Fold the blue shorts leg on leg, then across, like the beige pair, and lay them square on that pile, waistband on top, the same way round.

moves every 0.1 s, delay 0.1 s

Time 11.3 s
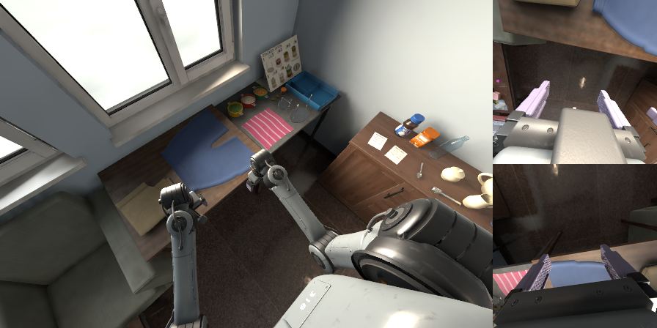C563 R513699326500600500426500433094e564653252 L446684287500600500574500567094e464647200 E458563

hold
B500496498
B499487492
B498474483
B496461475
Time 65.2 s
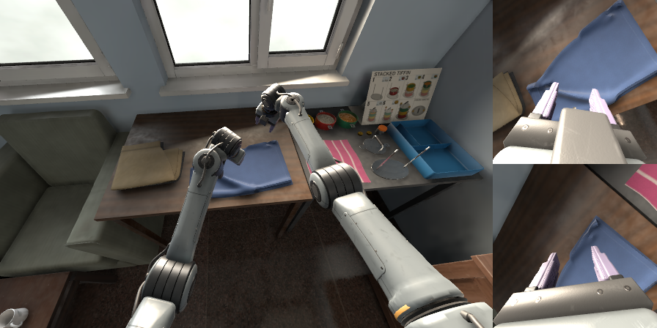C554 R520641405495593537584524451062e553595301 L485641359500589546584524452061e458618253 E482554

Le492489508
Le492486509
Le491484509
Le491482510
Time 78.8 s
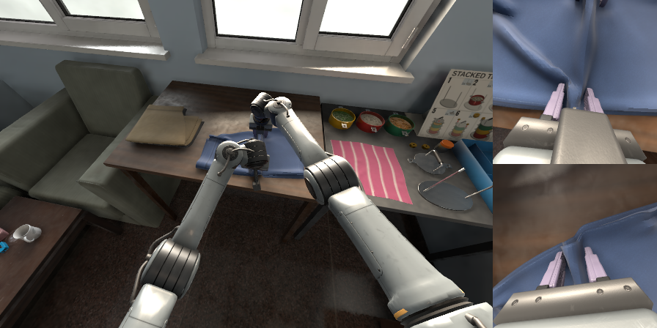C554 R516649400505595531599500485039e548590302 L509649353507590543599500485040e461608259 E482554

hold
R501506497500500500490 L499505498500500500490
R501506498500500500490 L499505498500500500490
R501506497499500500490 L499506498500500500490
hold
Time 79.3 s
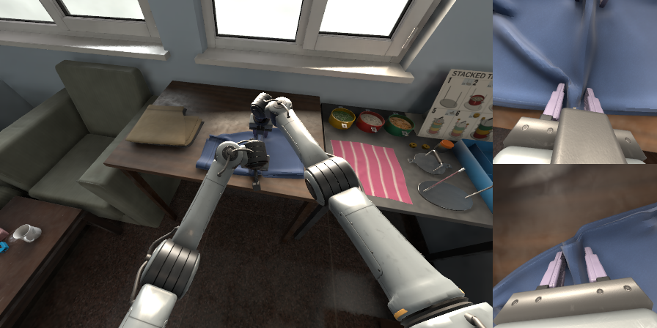C554 R516649400504595531599500485039e548590302 L509649353507590544599500485041e460608259 E482554

R501506497500500499503 L500505497
L500505497
R501506497499500500490 L500506498499500500490
R501506497499500500490 L499506497499500500490
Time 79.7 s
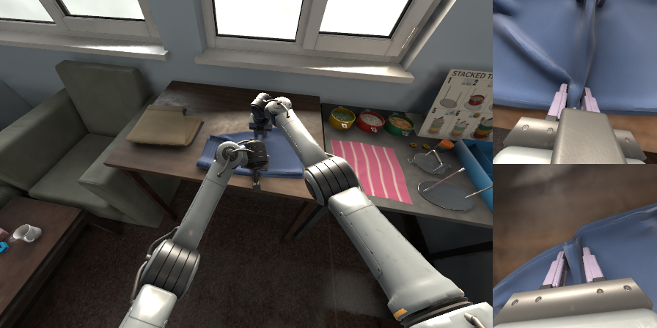C554 R516649400505595531599500485032e548590302 L509649353507589544599500485031e460608258 E482554

R501506497500500500490 L499505497499500500490
R501506497500501500490
hold
R500505497499500500503 L500506498
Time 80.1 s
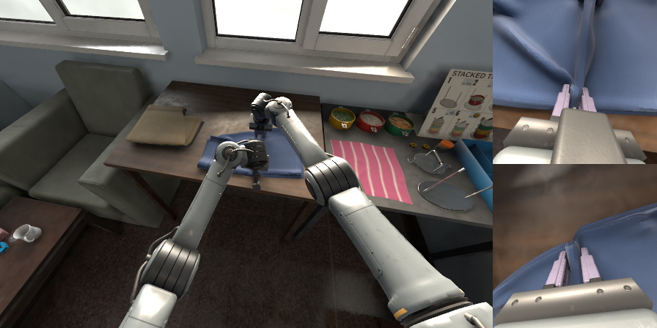C554 R516649400504595531599500485021e548591302 L509649353507590544599500485022e460608258 E482554

R501505497499500500490 L500506498499500501490
R501506497499500499490 L499505497499500501490
R501506497500500499490 L499505497500500500490
R501506497500500500490
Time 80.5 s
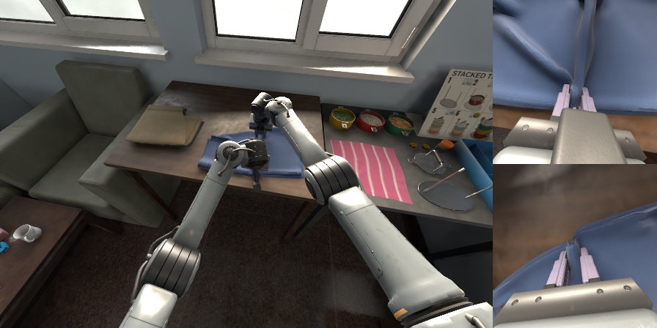C554 R516649400505595531599500485024e548590302 L509649353506590543599500485021e461608259 E482554

R501506497499500500492 L499506498
L499506498
L499506497499500500493
L499506498499500500493
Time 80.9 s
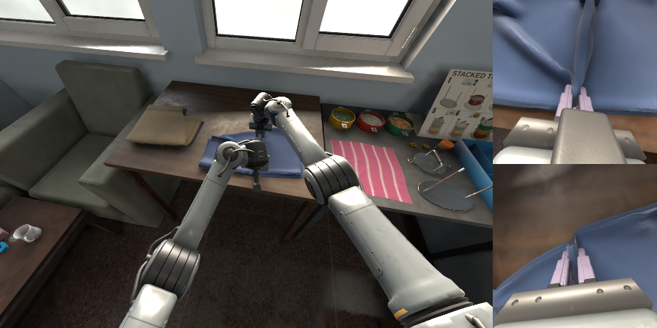C554 R516649400504595531599500485016e548589302 L509649353507590544599500485015e460608258 E482554

R502507497 L499506497
hold
R502507497500500499494 L499506497499500500495
hold
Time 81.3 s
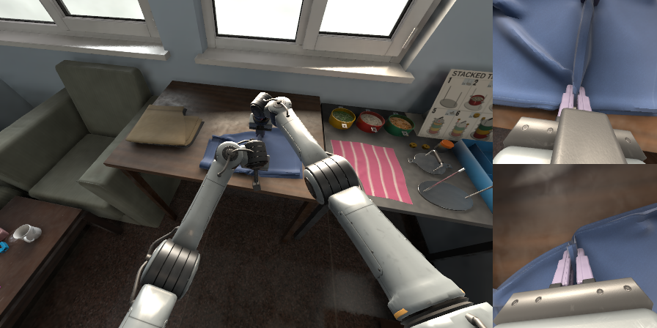C554 R515649400504595531599500485013e548589302 L509648353507590544599500485010e460608258 E482554

hold
L500506497
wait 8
R502502496 L500502497
R502496496 L500498496
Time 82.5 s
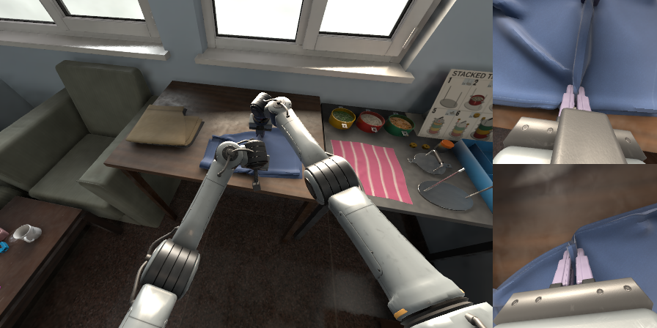C554 R515649400504595531599500485012e548590302 L509648353507590544599500485008e460608258 E482554

R502491497 L500493496
R501487498 L500488498
R500484499 L500484500
R500482500 L500482499
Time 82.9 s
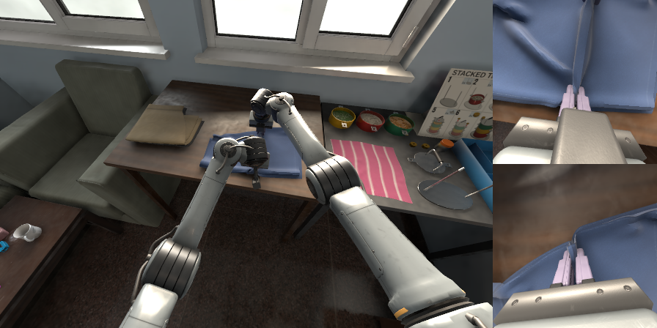C554 R516644399505595531599500485011e549590302 L509644352507590543599500485008e461607259 E482554

R500482499 L500481499
R500482498 L500481499
R499480499 L500481499e504489504
R499480499 L500480499e501480508
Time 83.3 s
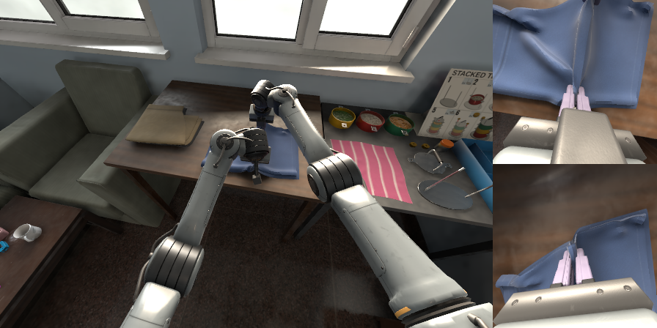C554 R516636398505595531599500485011e549588303 L509636352507590543599500485008e463605260 E482554

R499481500 L500480499e498475510
R500483499 L500482499e498475509
R500484499 L500484499e499478507
R500485499 L500485499e500481505
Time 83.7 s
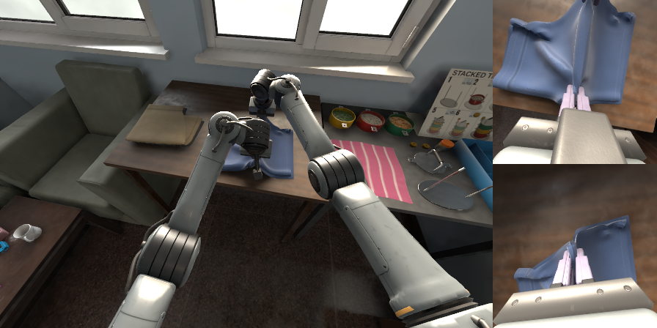C554 R516628398505595531599500485011e549585303 L509628351507590543599500485008e463595263 E482554

R500487499 L500487499e499483504
R499490500 L499490499e499486503
R500495500 L499494500
R500498500 L500498500
